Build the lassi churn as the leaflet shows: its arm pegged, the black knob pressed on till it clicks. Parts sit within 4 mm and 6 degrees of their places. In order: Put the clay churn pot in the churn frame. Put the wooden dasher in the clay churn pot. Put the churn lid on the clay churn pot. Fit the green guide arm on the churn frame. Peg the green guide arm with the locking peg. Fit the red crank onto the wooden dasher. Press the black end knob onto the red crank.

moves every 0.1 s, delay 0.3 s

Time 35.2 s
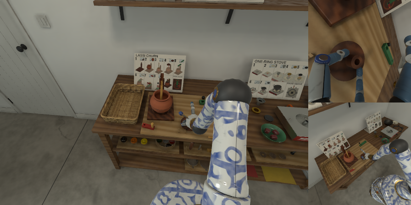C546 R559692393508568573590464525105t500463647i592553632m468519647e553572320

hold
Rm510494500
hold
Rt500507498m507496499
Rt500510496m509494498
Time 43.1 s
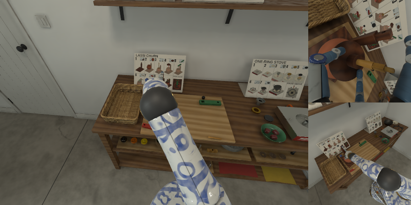C546 R511655425511567573588460524117t500454647i592553632m459524647e502570309

R500498500t500481501i476487515
R500490500t500489501i472484515
R500480500t500497501i471483513
R500466499t500503500i482489504
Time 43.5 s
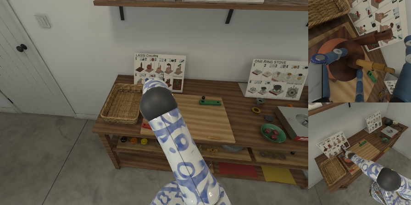C546 R511655425511567573588460524115t500457646i592553632m459524647e502570309

R501458497i488493501
R506462492500499500500i490494500
R512475485500497500500t500501500i490494500
R521498477501494500500t500504500i490494500
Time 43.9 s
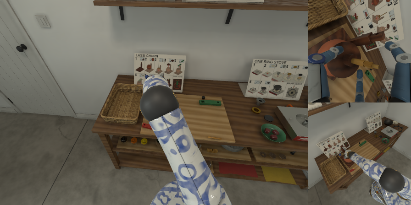C546 R511647425511567574588460524098t500449647i562536647m459524647e502566306

R529518470502492499500i490494500
R535530468503489496500i490495500
R539533469503486492500t500503499i495498500m506496499e554489504
R541533472503485488500t500512498i487493499m515491497
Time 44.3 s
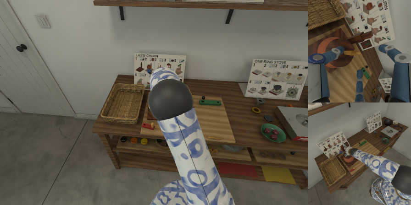C546 R516637419507566574587459528088t500450647i550529647m459524647e510556300

R543533474502485484500t500501500i499499500m501499500
R545532475500486478500t500497501i500499500m495503501
R547532476498487473500
R547531478496488470500t500497500
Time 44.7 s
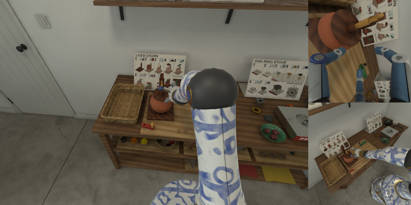C546 R532650406501562578576449540073t500456646i541524647m464521646e529551301

R548530479495490470500
R547529479494490471500
R547529480494491474500
R543528482495492479500e494526523
